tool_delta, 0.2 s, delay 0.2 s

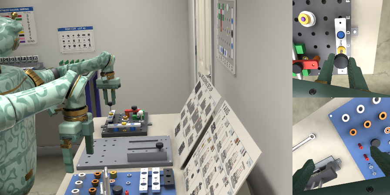R -211 432 946, 0 100 0, 30 0 95, 110. L -208 500 1742, 1 100 0, -96 0 29, 26. Base. Camera 599, -2 27 96, 100 6 0

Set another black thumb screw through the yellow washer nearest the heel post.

R500500500 L500500517500500500474
